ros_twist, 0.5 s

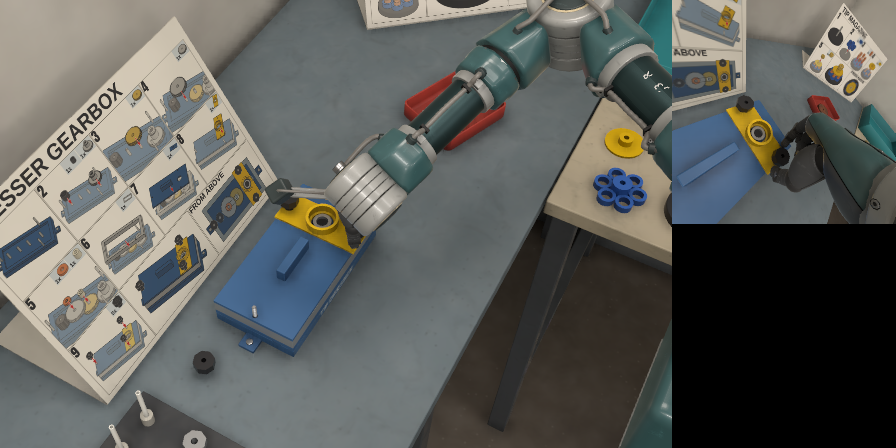R 514 -167 76, 0 0 -100, 43 -90 0, 19, tips 15 24 124, 15 72 125, 6 44 65, -10 42 58, -22 41 52. Base. Camera 171 486 1043, 30 -53 -79, -87 -50 0

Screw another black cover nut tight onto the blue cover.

twist: {linear: {x: 0.002, y: -0.001, z: -0.001}, angular: {x: -0.02, y: -0.01, z: 2.06}}
gripper: {position: 0.023}
thumb: {thumb_x: 0.000, thumb_y: 0.000, thumb_z: 0.000}
index: {index_x: 0.000, index_y: 0.000, index_z: 0.000}
middle: {middle_x: 0.000, middle_y: 0.001, middle_z: 0.010}
ring: {ring_x: 0.000, ring_y: -0.001, ring_z: 0.009}
little: {little_x: 0.001, little_y: -0.002, little_z: 0.009}
cmd_vel: {linear: {x: 0.000, y: 0.000}, angular: {z: 0.000}}
